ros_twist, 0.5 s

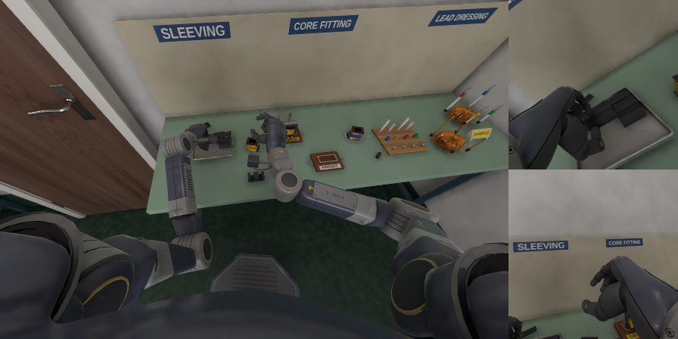R 532 26 1021, 70 57 -42, 68 -36 64, 16, tips 15 25 125, 15 69 126, 6 43 74, -10 40 66, -21 39 59. L 596 238 855, 29 -11 -95, -95 -16 -27, 12, tips 18 -27 107, 17 -65 108, 6 -44 68, -10 -42 60, -21 -40 55. Base. Head 4 57. Camera 103 5 1424, 54 4 -84, 7 -100 0

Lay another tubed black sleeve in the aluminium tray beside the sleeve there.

right_twist: {linear: {x: 0.000, y: 0.000, z: 0.000}, angular: {x: 0.00, y: 0.00, z: 0.00}}
right_gripper: {position: 0.016}
right_thumb: {thumb_x: 0.000, thumb_y: 0.000, thumb_z: 0.000}
right_index: {index_x: 0.000, index_y: 0.000, index_z: 0.000}
right_middle: {middle_x: 0.000, middle_y: 0.000, middle_z: 0.000}
right_ring: {ring_x: 0.000, ring_y: 0.000, ring_z: 0.000}
right_little: {little_x: 0.000, little_y: 0.000, little_z: 0.000}
left_twist: {linear: {x: 0.008, y: 0.002, z: -0.027}, angular: {x: 0.00, y: 0.00, z: 0.00}}
left_gripper: {position: 0.009}
left_thumb: {thumb_x: 0.000, thumb_y: 0.000, thumb_z: 0.000}
left_index: {index_x: 0.000, index_y: 0.000, index_z: 0.000}
left_middle: {middle_x: 0.000, middle_y: 0.000, middle_z: 0.000}
left_ring: {ring_x: 0.000, ring_y: 0.000, ring_z: 0.000}
left_little: {little_x: 0.000, little_y: 0.000, little_z: 0.000}
cmd_vel: {linear: {x: 0.000, y: 0.000}, angular: {z: 0.000}}
head: {pan: 0.00, tilt: 0.00}
